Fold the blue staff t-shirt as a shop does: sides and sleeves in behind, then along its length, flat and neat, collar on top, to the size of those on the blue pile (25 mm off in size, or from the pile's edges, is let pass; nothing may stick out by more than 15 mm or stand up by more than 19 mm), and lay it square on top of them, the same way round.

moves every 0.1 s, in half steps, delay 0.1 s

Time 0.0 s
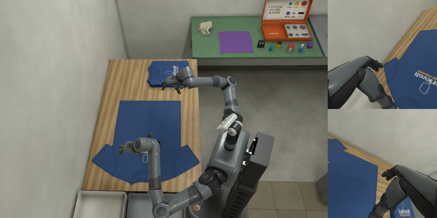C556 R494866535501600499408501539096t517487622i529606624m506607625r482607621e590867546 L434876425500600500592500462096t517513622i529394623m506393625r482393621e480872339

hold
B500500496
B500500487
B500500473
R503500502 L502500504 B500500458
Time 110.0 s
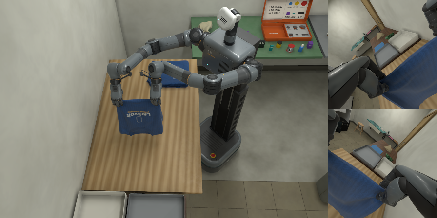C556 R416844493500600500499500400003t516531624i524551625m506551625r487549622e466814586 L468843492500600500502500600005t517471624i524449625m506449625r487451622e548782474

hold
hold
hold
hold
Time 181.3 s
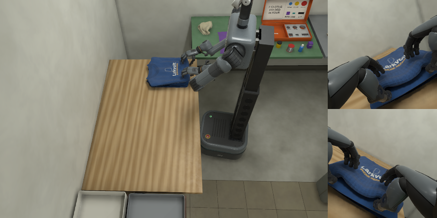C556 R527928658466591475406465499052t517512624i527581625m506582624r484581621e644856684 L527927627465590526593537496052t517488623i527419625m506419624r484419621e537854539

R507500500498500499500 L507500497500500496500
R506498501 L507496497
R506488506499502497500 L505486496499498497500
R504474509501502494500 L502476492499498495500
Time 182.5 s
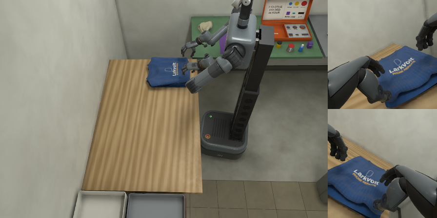C556 R528910666478596481403477501052t517512624i527581625m506582624r484581621e638837706 L527909620479596520597522498052t517488623i527419625m506419624r484419621e531847529

R486452524505500487500e454424545 L482454475493500489500
R485452526505500487500e451420538 L480452474493498489500
R481452528505500487500 L477452472493498489500
R476452528505500487500 L475452471494500487500
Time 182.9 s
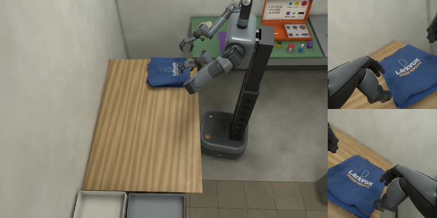C556 R525900672487598485401487500052t517512624i527581625m506582624r484581621e628820716 L523899614487598515599514498052t517488623i527419625m506419624r484419621e528841522

R473452530507500488500 L472454469494500487500
R472452532507500488500 L470456468493500489500e488456465
R469456533505500487500 L467458469493500489500e490454466
R465458535505500487500 L465458470494500487500e493454465
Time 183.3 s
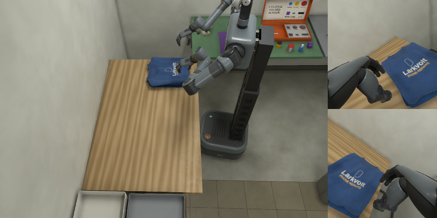C556 R519889678496599490400496500052t517512624i527581625m506582624r484581621e619805720 L517890607496599510600504497052t517488623i527419625m506419624r484419621e526832514

R462460536507502488500 L463460468494500487500
R462462536507502488500 L463462468494500490500
R461464535504500489500 L463464468494500490500
R462466533504500489500 L460468469494500490500
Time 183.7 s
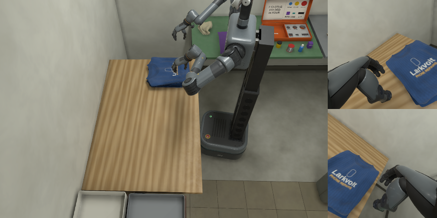C556 R511881687505600494400505501052t517512624i527581625m506582624r484581621e613799721 L510881600505600506600495497052t517488623i527419625m506419624r484419621e525823507

R462470533504500489500 L459470471494500490500
R460474532505500491500 L459472471493500491500
R461476530505500491500 L463476473495500492500
R465478528504502493500 L464480474495498492500e503468483
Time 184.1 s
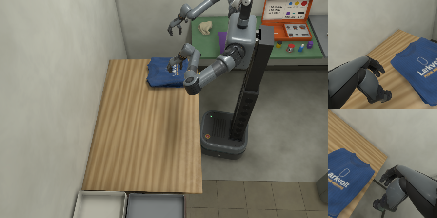C556 R503875694512599497401512501052t517512624i527581625m506582624r484581621e606800721 L501875594512599502599488498052t517488623i527419625m506419624r484419621e526815501

R470480524504502493500 L467482478497498493500
R474484520503500495500 L472486481497500493500
R484492511502500497500 L484492488
R495498504
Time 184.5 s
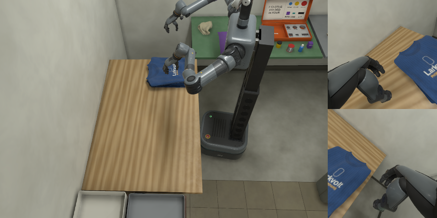C556 R497871698517599499401517501052t517512624i527581625m506582624r484581621e600802720 L495871589518598500598482499052t517488623i527419625m506419624r484419621e527810498

hold
hold
hold
hold
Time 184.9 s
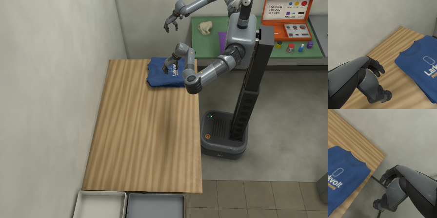C556 R497871699517598500402517502052t517512624i527581625m506582624r484581621e599803720 L495871589518598500598482499052t517488623i527419625m506419624r484419621e527809498

R497500501
hold
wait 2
R500502500 L500502500
R500512500e500508500 L500510500e500510500
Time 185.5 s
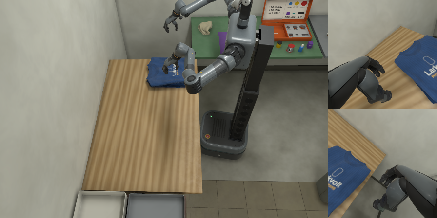C556 R496871699517598500402517502052t517512624i527581625m506582624r484581621e599803720 L495871589518598500598482499052t517488623i527419625m506419624r484419621e527809498

R500524500e500520500 L500522500e500522500
R500534500e500534500 L500534500e500534500
R500544500e500542500 L500544500e500540500
R500550500e500544500 L500550500e500544500
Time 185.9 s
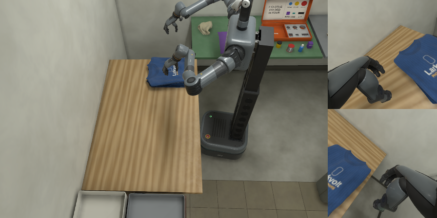C556 R496876699517599500402517502052t517512624i527581625m506582624r484581621e599807720 L495876589518598500598482499052t517488623i527419625m506419624r484419621e527813498

R500548500e500544500 L500548500e500546500
R500544500e500546500 L501546498e501546498
R501546498e500546500 L501546498e501546498
R501544498e500544500 L500544500e500544500
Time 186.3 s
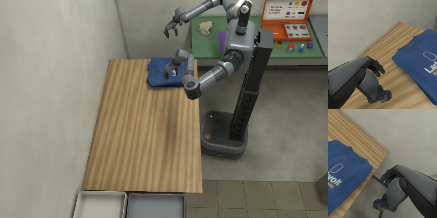C556 R496886699517598500402517502052t517512624i527581625m506582624r484581621e598817720 L495887589518598500598482499052t517488623i527419625m506419624r484419621e527823498

R500538500e500542500 L500540500e500542500
R500538500e502540501 L498538499e500540500
R502544501e500544500 L500544500e500544500
R500544500e500544500 L500544500e500544500
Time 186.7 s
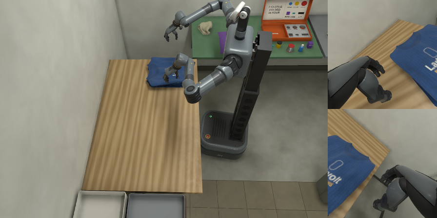C556 R496896699517598500402517502052t517512624i527581625m506582624r484581621e598826720 L495896589518598500598482499052t517488623i527419625m506419624r484419621e527833498

R500544500e500544500 L500544500e500544500
R500540500e500542500 L500540500e501542498
R500536500e500538500 L500536500e500538500
R500538500e500536500 L500536500e500536500
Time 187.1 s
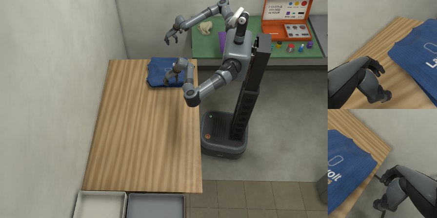C556 R496905699517598500402517502052t517512624i527581625m506582624r484581621e598836720 L495906589518598500598482499052t517488623i527419625m506419624r484419621e527842498

R502536501e500536500 L501536498e500536500
R500534500e502536501 L500536500e501536498
R500530500e500534500 L500530500e500532500
R501520498e502526501 L500520500e498526499
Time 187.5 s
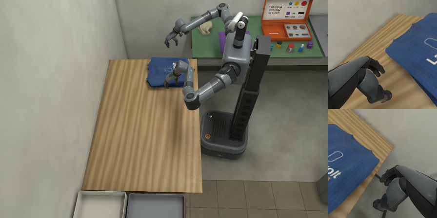C556 R496913699517598500402517502052t517512624i527581625m506582624r484581621e599844720 L495913589518598500598482499052t517488623i527419625m506419624r484419621e527850498

hold
R500500500
hold
hold
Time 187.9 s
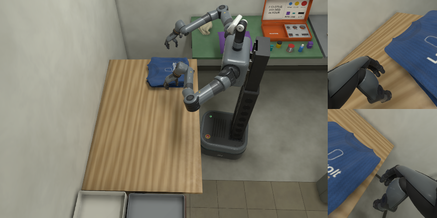C556 R496915699517599500402517502052t517512624i527581625m506582624r484581621e599847720 L494916589517598500598483499052t517488623i527419625m506419624r484419621e527853498

hold
R496502500499506497500t500503500i500497500m500498500r500498500 L496500500501494498500t500497500i500503500m500503500r500503500
R492502502498512496500t500505500i500498500m500499500 L492498498502488497500t500496500i500502500m500501500
R489500503496514495500t501512499i500494500m500497500 L489498498503484495500t500489499i500506500m500503500
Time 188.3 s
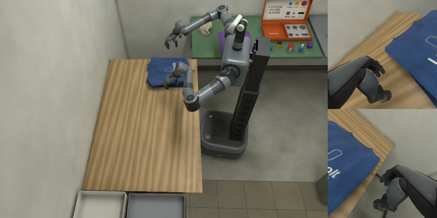C556 R496916699518598499402518504050t517513624i527580625m506581624r484580621e598848720 L494916589518598501598482501050t517486623i527420625m506420624r484420621e527854498

R486500503497516493500t500502500i500499500m500499500 L488498497504482493500t500498500i500501500m500501500
R485498502495520492500t500498500m500498500 L485498498504482493500t500502500
R485500505495522492500 L485498498502480492500
R484500504495522492500 L485498498503478490500
